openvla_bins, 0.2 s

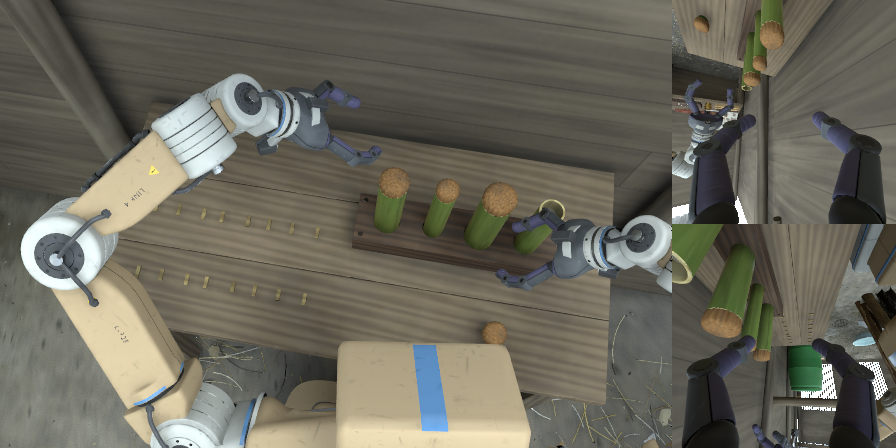R 277 42 1099, -58 6 81, -38 87 -33, 67, tips 0 -42 146, 0 41 146. L 38 -140 1007, 70 0 72, -34 -88 33, 67, tips 0 42 146, 0 -41 146. Base. Camera 2091, 0 -35 -94

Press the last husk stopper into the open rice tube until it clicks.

144 162 147 129 119 102 136 128 128 128 128 128 128 128 128 128 128 128 128 135 128 128 128 128 128 128 128 128 128
